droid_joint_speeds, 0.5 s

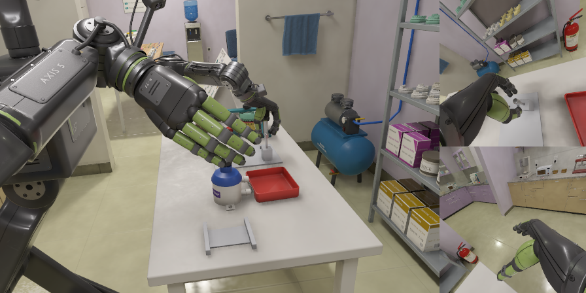R joints 94 80 -62 142 55 -106 141, 418 -345 328, 73 19 -66, 24 -97 0, 96, tips 15 -12 123, 21 106 124, 4 106 125, -13 107 122, -28 104 102. L joints 79 32 -80 88 44 -87 80, 602 169 102, 1 0 -100, -91 -42 -1, 32, tips 15 -23 125, 23 -70 126, 7 -70 125, -10 -40 66, -21 -39 59. Torso joints 434. Base. Camera 355 -784 497, 9 91 -41, 99 -13 -6

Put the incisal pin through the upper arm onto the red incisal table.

[0.00, 0.00, 0.00, 0.00, 0.00, 0.00, 0.00, 0.00, 0.000, 0.000, 0.000, 0.000, 0.000, 0.000, 0.000, 0.000, 0.000, 0.000, 0.000, 0.000, 0.000, 0.000, 0.000, -0.02, 0.00, -0.01, 0.00, -0.02, 0.02, 0.01, 0.75, 0.000, -0.015, 0.000, 0.000, 0.011, 0.000, 0.000, 0.009, 0.000, 0.000, 0.000, 0.000, 0.000, 0.000, 0.000, 0.000, 0.000, 0.000, 0.000]
